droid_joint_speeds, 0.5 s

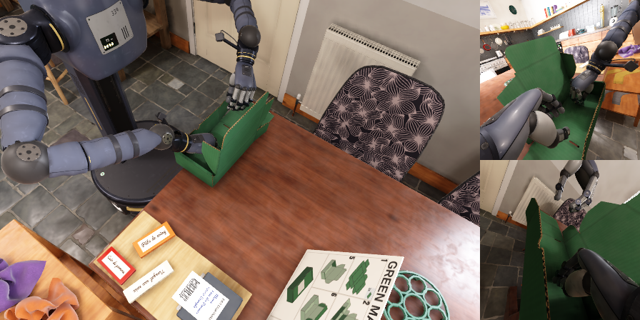R joints 79 38 -109 109 39 -26 38, 491 -18 766, 16 14 -98, 48 86 20, 0, tips 13 48 122, 21 44 123, 5 51 125, -12 50 121, -27 53 110. L joints 41 62 -50 118 89 -44 5, 460 133 874, -10 -45 -89, -75 63 -23, 28, tips 15 -25 124, 21 -68 125, 4 -68 125, -13 -69 121, -27 -71 110. Torso joints 611. Base. Camera 865 -444 1612, -28 47 -84, 81 59 6

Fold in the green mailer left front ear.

[0.00, 0.00, 0.00, 0.00, 0.00, 0.00, 0.00, 1.00, 0.000, 0.000, 0.000, 0.000, 0.000, 0.000, 0.000, 0.000, 0.000, 0.000, 0.000, 0.000, 0.000, 0.000, 0.000, -0.53, 0.66, 0.06, 0.40, -0.14, 0.78, 0.93, 0.47, 0.000, 0.020, 0.000, 0.000, -0.019, 0.000, 0.000, -0.019, 0.000, 0.000, -0.018, 0.000, 0.000, -0.019, 0.000, 0.000, 0.000, 0.000, 0.000]
